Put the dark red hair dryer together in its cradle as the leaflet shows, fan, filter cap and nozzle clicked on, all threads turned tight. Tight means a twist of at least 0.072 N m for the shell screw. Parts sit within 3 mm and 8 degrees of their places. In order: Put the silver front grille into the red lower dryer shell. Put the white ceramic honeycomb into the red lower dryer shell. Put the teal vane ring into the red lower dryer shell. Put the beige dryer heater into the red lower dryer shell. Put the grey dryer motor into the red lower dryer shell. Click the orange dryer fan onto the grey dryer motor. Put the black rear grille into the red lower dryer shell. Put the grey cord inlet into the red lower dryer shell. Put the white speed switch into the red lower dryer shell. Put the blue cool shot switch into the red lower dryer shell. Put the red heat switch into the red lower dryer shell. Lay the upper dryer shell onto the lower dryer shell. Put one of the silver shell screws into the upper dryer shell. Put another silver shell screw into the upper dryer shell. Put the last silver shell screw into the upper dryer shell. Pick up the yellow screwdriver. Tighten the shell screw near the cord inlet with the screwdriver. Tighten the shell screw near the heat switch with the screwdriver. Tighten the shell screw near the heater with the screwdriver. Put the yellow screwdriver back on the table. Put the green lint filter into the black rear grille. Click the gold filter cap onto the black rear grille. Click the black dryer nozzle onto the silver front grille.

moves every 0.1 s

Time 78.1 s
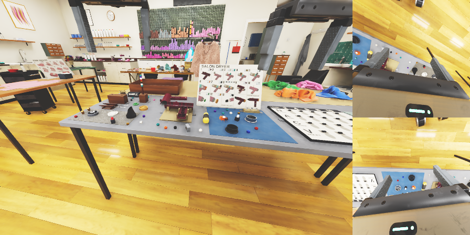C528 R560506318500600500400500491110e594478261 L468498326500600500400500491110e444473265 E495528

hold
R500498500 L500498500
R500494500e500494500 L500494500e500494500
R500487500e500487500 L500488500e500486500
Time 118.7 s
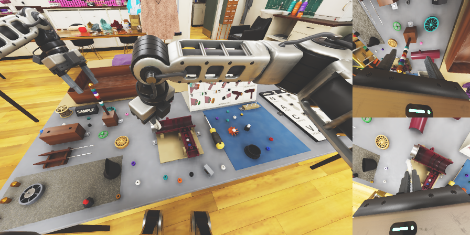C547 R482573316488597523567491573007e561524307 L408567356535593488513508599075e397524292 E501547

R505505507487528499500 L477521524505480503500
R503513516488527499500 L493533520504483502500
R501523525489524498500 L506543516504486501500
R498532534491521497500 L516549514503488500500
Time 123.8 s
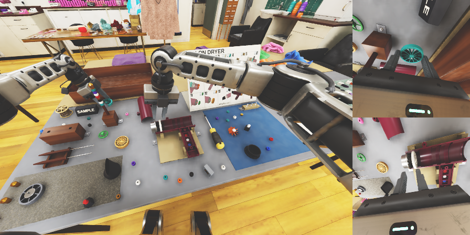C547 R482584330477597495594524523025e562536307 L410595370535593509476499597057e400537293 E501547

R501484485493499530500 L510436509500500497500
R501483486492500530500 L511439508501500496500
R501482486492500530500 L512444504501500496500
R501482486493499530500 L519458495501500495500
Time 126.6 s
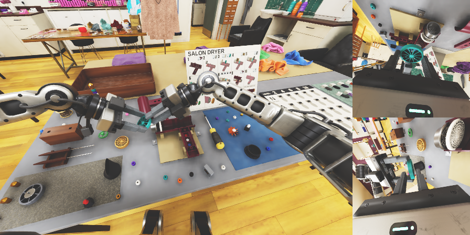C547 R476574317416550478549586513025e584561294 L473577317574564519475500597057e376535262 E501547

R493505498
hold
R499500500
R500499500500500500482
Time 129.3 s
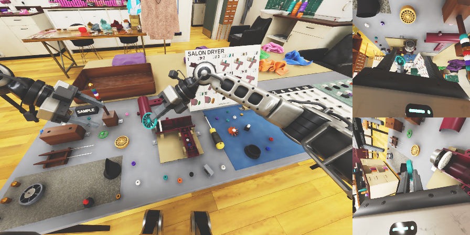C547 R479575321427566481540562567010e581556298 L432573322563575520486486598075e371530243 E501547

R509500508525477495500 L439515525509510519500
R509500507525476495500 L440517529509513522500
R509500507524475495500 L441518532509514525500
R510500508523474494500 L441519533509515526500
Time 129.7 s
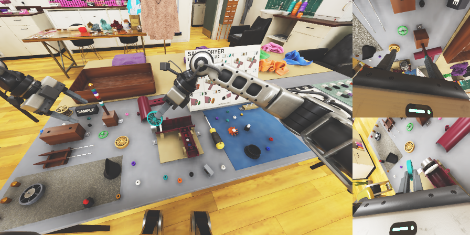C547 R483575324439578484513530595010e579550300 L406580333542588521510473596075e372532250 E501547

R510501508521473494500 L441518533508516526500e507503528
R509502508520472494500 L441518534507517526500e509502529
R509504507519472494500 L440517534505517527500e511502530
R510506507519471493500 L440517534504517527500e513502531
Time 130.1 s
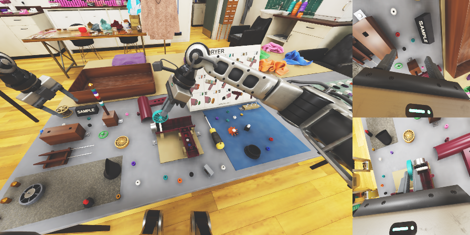C547 R487576328452587487475501597010e576545302 L380587346513596523542474587075e375533262 E501547

R510508508518470493500 L441516534502517526500e517503534
R509509508516470493500 L441515534501517526500e521505537
R510510508514470492500 L449513529500514523500
R510510507513469492500 L463509522500511518500
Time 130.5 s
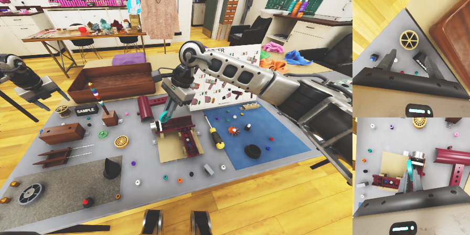C547 R491580331467594491435484574010e573542304 L356593359485596524567492573075e383534277 E501547

R510510508513468492500 L479505514500507512500
R510510508511468492500 L491502507
R510509508510468491500
R509509507509467491500
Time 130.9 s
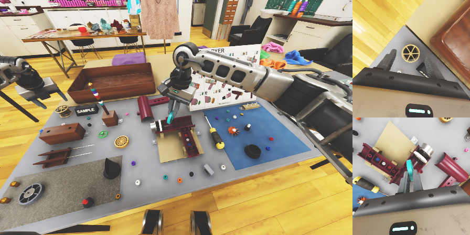C547 R496584334482598495407485534010e570539305 L350594362477594524572500569075e387535281 E501547

R510510507507467491500 L501500501
R510510507506468490500
R508507507504472491500
R506505505502479494500
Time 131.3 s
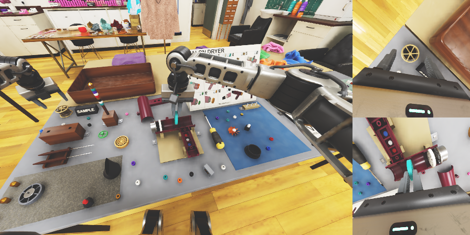C547 R500588337497600499401497488010e566537306 L350594362477594525572500569075e387535281 E501547

R504503503501488497500
R502501501501495498500
hold
hold
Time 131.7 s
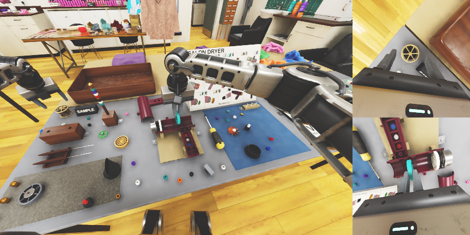C547 R501589338501600500403501476010e565536306 L350594362477594525572500569075e387535281 E501547

hold
R499506501500500501500
R499512502
R499516501
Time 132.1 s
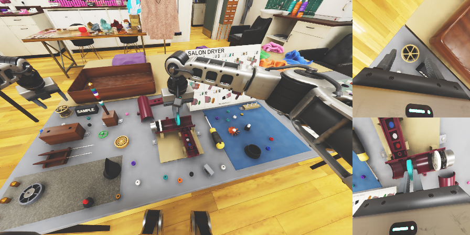C547 R500592339500600500403500476010e565538306 L350594362477594525572500569075e387535281 E501547

R499516500
R500514500
R500511500
R500508500
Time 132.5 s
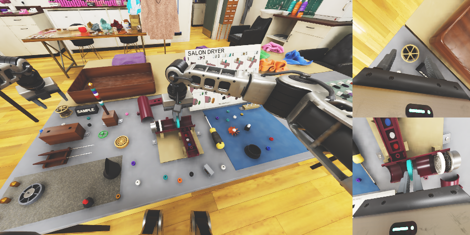C547 R500597339500600500403500476010e565540306 L350594362477594525572500569075e387535281 E501547

R500505500
R500502500
hold
hold
R500500500500500500510 L498509502
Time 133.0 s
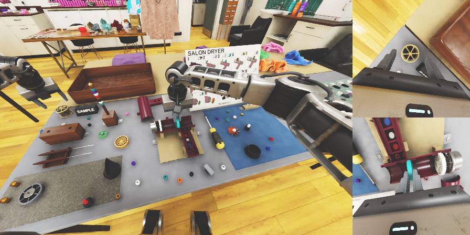C547 R500598339500600500403500476010e565541306 L350595363477594525572500569075e387535281 E501547

R500500500500500500505 L497519503
L497529503
L498533503
R500495500 L498529501
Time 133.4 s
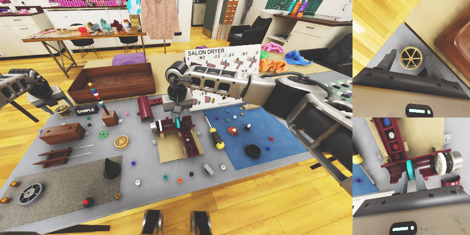C547 R500598339500600500403500476020e565541306 L349607364477594525572500569075e392541286 E501547

R500489500 L499521501
R500481500 L500513500
R500476500 L501507500
R500478500 L500503500
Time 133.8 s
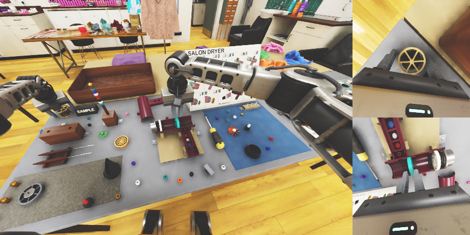C547 R500590339500600500403500476015e565538306 L349612364477594525572500569075e395544288 E501547

R500485500
R500493500
R500498500
hold
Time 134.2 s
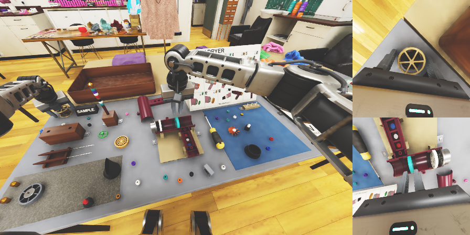C547 R500587339500600500403500476015e565535306 L349612364477594525572500569075e396544289 E501547

L500500500500500500477
hold
hold
hold
L500500500500500500493
L500500500500500500504
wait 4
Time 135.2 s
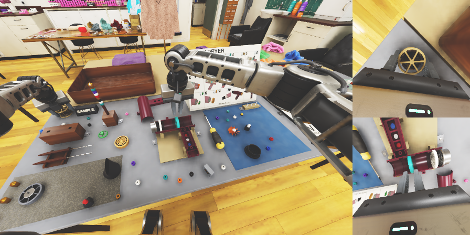C547 R500587339500600500403500476015e565536306 L349612364477594525572500569057e396544288 E501547

R496496497498502503539 L500488500
R491492493495504507500 L503476498500501500500
R485486488491508512500 L514471491498506497500
R480482484488510516500 L527472484495512493500
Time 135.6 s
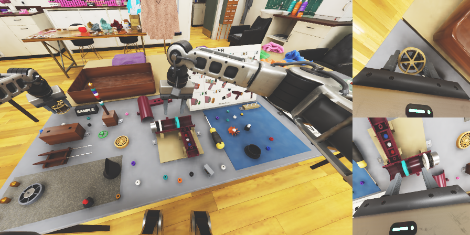C547 R496583335487599491402486485054e566536306 L353603362481595524576499565057e389540283 E501547

R476478481485512519500 L539472478494517490500
R474476478483513520500 L549472473494521488500
R474474478481513519500 L553473469494523487500
R474475479481511518500 L554473469495524486500
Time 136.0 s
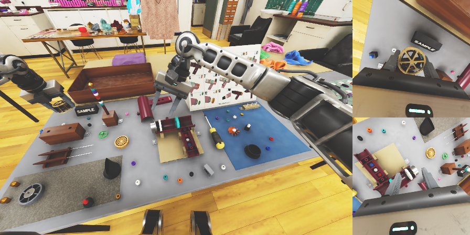C547 R485572326457586472410458510054e568541305 L373591350503598519591490540057e379534269 E501547

R479479484484509514500 L554472470497525485500
R486485489488506510500 L555472469498524484500
R492492494494503506500 L555471469500524484500
R497498498498501502500 L554471470502524484500
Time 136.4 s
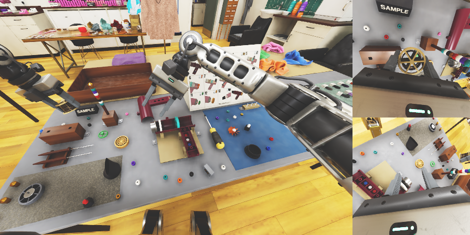C547 R479567322444575464417450524054e568545304 L396579337529595512595470506057e375532260 E501547

L554473471503523483500
L554476472504523483500
L555482476506523482500
L555489480508523481500
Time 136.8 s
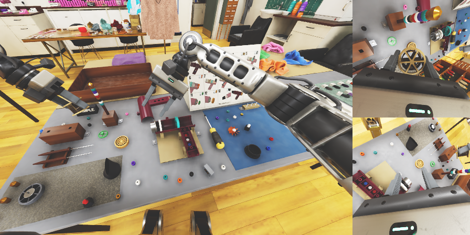C547 R479567322445575464417450524054e568545304 L419570326554584505582449473057e373531254 E501547

R500500500 L555498485510523480500
L555505489512522478500e501504504
L556508491514520478500
L555509492516519478500
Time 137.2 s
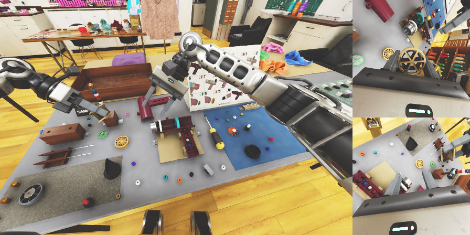C547 R479567322445575464417450524054e568546304 L442573321577564498551437441057e373533255 E501547

L554510492517517477500
L554509493518515477500
L553509493518513477500
L551508492519512477500
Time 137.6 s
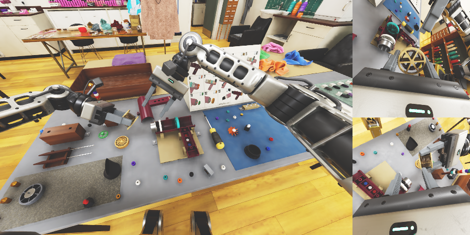C547 R479567322445575464417450524054e568546304 L465577318593536492514445418057e376542261 E501547

L541507494516508481500
L528505496512505487500
L515502498507502493500
L506501499
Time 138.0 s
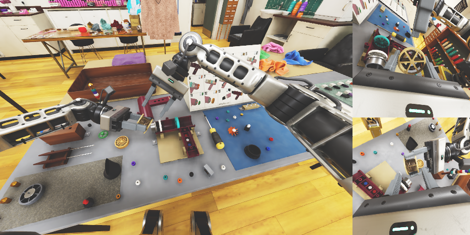C547 R479567322445575464417450524054e569546304 L476578316597521491501457410057e380550265 E501547

hold
hold
R495507497500500501500
R490513493501499502500
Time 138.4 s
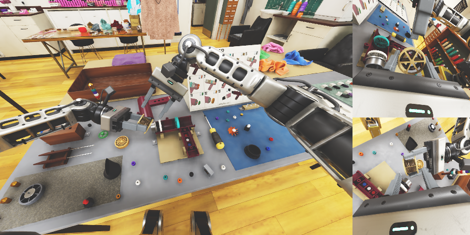C547 R478569321444575464417449524054e568546304 L476578316597522491501457410057e380551265 E501547

R488515492501499502500
R489514493
R492511495
R495506497
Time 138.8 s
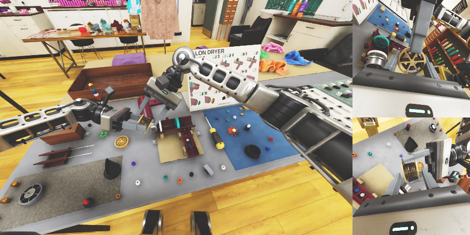C547 R474574318443574464418448523054e567550303 L476578316597522491501457410057e380550265 E501547

hold
hold
R500500500500500500480
hold
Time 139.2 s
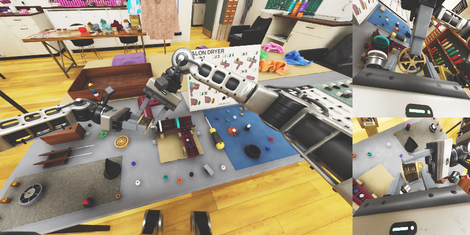C547 R474575318443574464418448523039e566550303 L476578316597522491501457410057e380550265 E501547

hold
R500500500
hold
R500500500500500500492
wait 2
L500500500500501500518
hold
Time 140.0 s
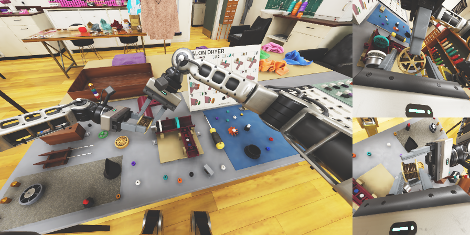C547 R474575318443574464418448523039e566550303 L476578316597522490500457410075e380551265 E501547

L500500500500500500500
hold
hold
hold
L495499500
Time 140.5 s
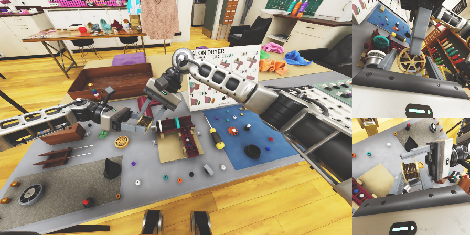C547 R474575318443574464418448523039e566550303 L476578316597522490500457410075e380551265 E501547

L487497501
R500500501499502498500 L475496501501500501500
R502500502497505496500 L462497498504501504500
R503499503494511492500 L452501489508503510500
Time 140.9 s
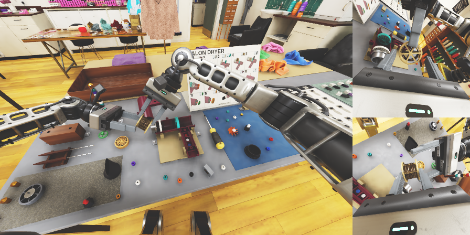C547 R474575318444575465417451526039e566550304 L465577316597524490501459409075e377547261 E501547

R505499505490518487500 L448508478514505518500
R506499506488523484500 L447513470518507523500
R507499507488526483500 L445515467519509525500
R507499507489527483500 L444515467518510526500
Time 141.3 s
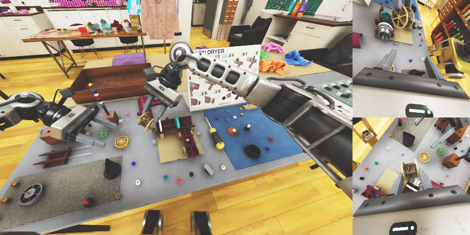C547 R476574321451581469422475558039e566545305 L443582305583554491501482402075e371534244 E501547

R507498507490527483500 L443515467517512527500
R507499507491527484500 L443514466515514527500e501470460
R507499507491528485500 L442514467514515526500e504474459
R507499507491528485500 L442513467513516526500
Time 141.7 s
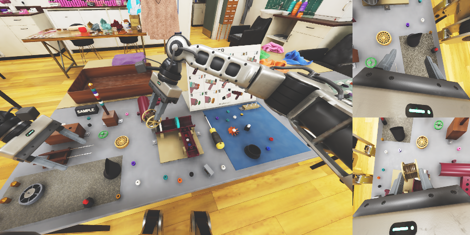C547 R479574324460588475449501586039e565538306 L418588290554584495485503401075e371520226 E501547

R507498507492529485500 L441513467511517527500
R507498507494530486500 L441512467508517527500
R507498507495530487500 L442511468507517527500
R506499507495530487500 L451508472505515523500
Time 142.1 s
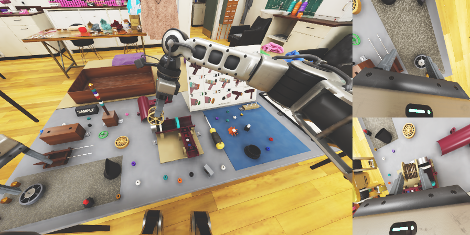C547 R482573327469593482492517598039e564533307 L393593276517599498459506409075e377509211 E501547

R506499507495530487500 L465505480503511517500
R507498508496531488500 L479503489501507510500
R508498508497531489500 L491502496
R507498507498531489500
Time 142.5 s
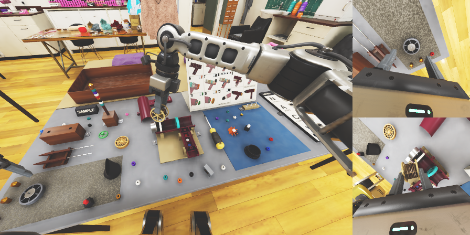C547 R485573330480597488539520590039e562528307 L383595270500600500448500415075e380505207 E501547

R507499507499531489500
R507503507500532490500
R507512507501532491500
R507522507502532491500
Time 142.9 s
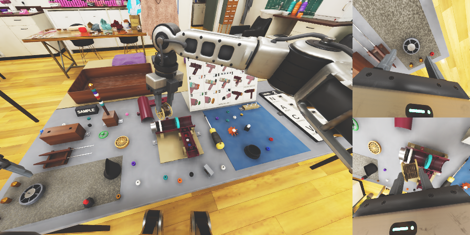C547 R488575333490599494578511562039e559525307 L383595270500600500448500415075e380505207 E501547

R507532507502531492500
R506533506502527493500
R504526504502519495500
R502515502502511498500
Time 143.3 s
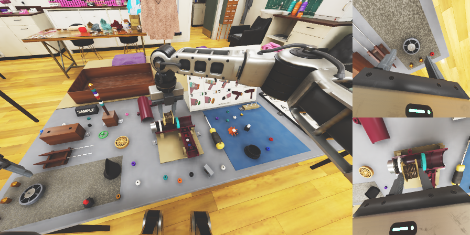C547 R491587336499600499596501528039e557528307 L383595270500600500448500414075e380505207 E501547

R501506501501505499500
hold
hold
hold
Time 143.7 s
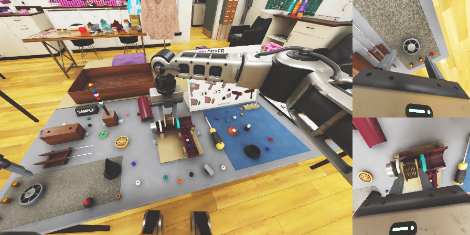C547 R491589336500600500597500524039e557529307 L383595270500600500448500414075e380505207 E501547

R500506500500499499500
R500512500500499498500
R500516500
R500515501
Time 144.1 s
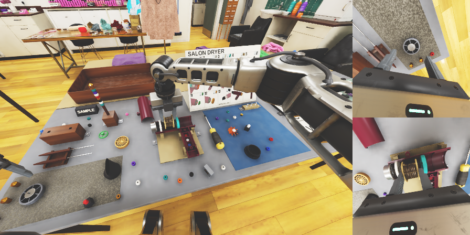C547 R491594336502600500597498525039e556531307 L383595270500600500448500414075e380505207 E501547

R500514500 L500500500500500501500
R500511500
R500507500
R500504500
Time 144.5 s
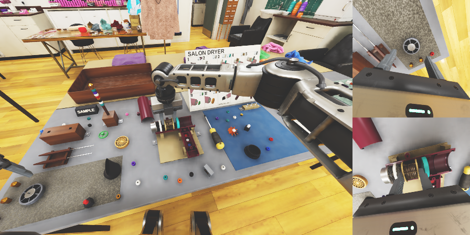C547 R491598336502600500597498525039e555533307 L383595270500600500448500414075e380505207 E501547

R500502500
hold
hold
R500500500500500500510 L500506499
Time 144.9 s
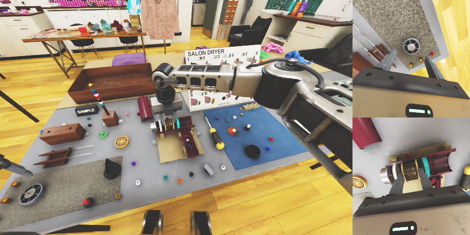C547 R491599336502600500597498525039e555534307 L383595270500600500448500414075e380505207 E501547

R500500500500500500504 L501514499
L501526500e493510510
L501534500e490514514
R500495500 L500533500
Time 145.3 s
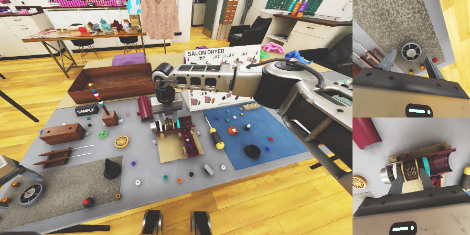C547 R491598336502600500597498525043e555534307 L383607270500600500448500414075e377508211 E501547

R500489500 L500525500
R500481500 L500516499
R500475500 L500509500
R500478500 L500504500
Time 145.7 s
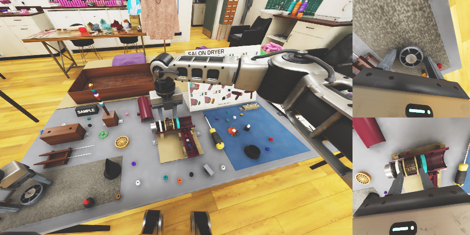C547 R491590336502600500597498525043e556530307 L383613270500600500448500414075e375511216 E501547

R500486500
R500493500
hold
hold
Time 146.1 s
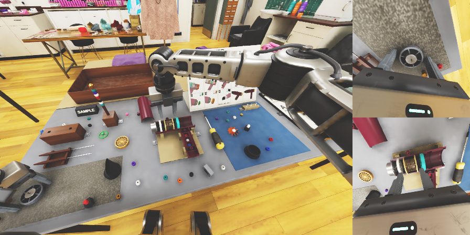C547 R491587336502600500597498525043e556528307 L383613270500600500448500414075e375511216 E501547

L500500500500500500477
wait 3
L500500500500500500494
hold
hold
R499498497502495501485 L500489500
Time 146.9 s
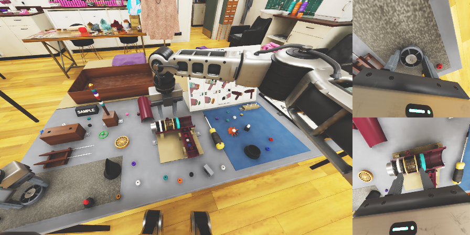C547 R491588336502600500597498525043e556528307 L383613270500600500448500414057e375511216 E501547

R497496494505489502500 L503478501
R495493489508480503500 L515474507497503498500
R493491485511473503500 L530476514493505496500
R491490484513469503500 L542480521491507494500
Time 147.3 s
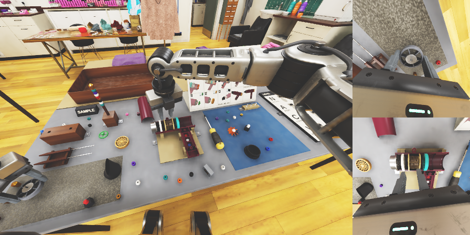C547 R489585332497599511587497550028e560526307 L390604273502600495445497416057e375511216 E501547

R491490484514468502500 L550484524490508493500
R491489483514469500500 L553486526489509492500
R492489483515470499500 L553487526489509492500
R491488483516470498500 L552486526489508491500
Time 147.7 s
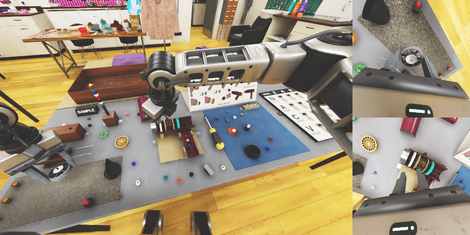C547 R485580324487595529556483581028e565522306 L411597284511597479434492425057e370526235 E501547

R491489482517470497500 L552485526490508491500
R492489483517471495500 L552486526490508491500
R492489483518472494500 L553486525490508491500e522533560
R491488483519473492500 L553485526490508490500e527524558
